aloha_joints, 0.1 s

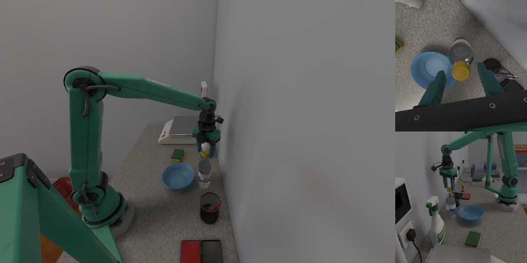R joints 21 13 99 68 150, 404 -154 221, 0 0 -100, 17 -99 0, 55. Camera 44 -457 610, 61 60 -51, 70 -71 0
[0.365, 0.232, 1.730, 1.179, 2.610, 0.50]

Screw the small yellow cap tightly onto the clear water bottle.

[0.366, 0.199, 1.685, 1.245, 2.610, 0.66]
